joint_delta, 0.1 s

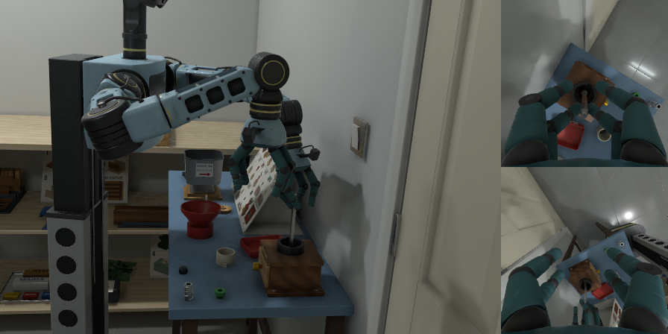R joints 63 78 -40 98 -92 114 35, 423 -450 338, 0 0 -100, -95 31 0, 62, tips 19 -39 131, 19 39 131, -19 38 131, -19 -39 131. L joints 93 -17 -100 51 -88 65 -69, 516 -196 220, 22 -24 -94, -75 -66 0, 30, tips 19 23 131, 19 -23 131, -19 -11 130, -19 11 129. Torso joints 766. Base. Camera 445 -1471 653, -4 96 -27, 100 6 6

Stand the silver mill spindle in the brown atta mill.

R500500500500500500500499t500501500i500499500m500500500r500500500 L501503500505500500502501t500501499i500500500m500513494r500488494 B500500500
